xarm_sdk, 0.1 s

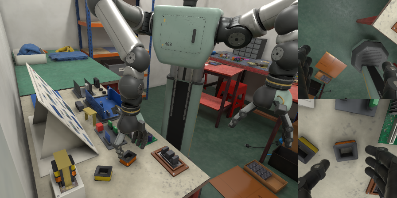R 559 -10 61, 0 0 -100, -97 25 0, 66, tips 0 -43 145, 23 41 147, 0 41 147, -23 41 147. L 425 365 190, 0 0 -100, 0 -100 0, 126, tips 0 76 145, 23 -74 147, 0 -74 147, -23 -74 147. Base. Camera 990 237 495, -83 -36 -43, -43 90 6
right.set_servo_cartesian([558.6, -10.4, 61.3, -179.9, 0.1, -104.7])
right.set_gripper_position(447)
right.move_thumb(0.0, -42.6, 145.2)
right.move_index(23.0, 40.6, 146.6)
right.move_middle(0.0, 41.5, 146.9)
right.move_ring(-23.0, 40.6, 146.6)
left.set_servo_cartesian([424.9, 365.5, 189.6, 179.9, 0.1, 0.0])
left.set_gripper_position(850)
left.move_thumb(0.0, 75.7, 144.9)
left.move_index(23.0, -74.1, 146.5)
left.move_middle(0.0, -74.1, 146.5)
left.move_ring(-23.0, -74.1, 146.5)
base.move(0.0, 0.0, 0.0)

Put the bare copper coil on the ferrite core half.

right.set_servo_cartesian([562.3, -15.6, 58.5, -179.9, 0.1, -100.7])
right.set_gripper_position(448)
right.move_thumb(0.0, -42.4, 145.4)
right.move_index(23.0, 41.3, 146.6)
right.move_middle(0.0, 41.3, 146.9)
right.move_ring(-23.0, 41.3, 146.6)
left.set_servo_cartesian([424.6, 365.7, 189.5, 179.8, 0.1, 0.0])
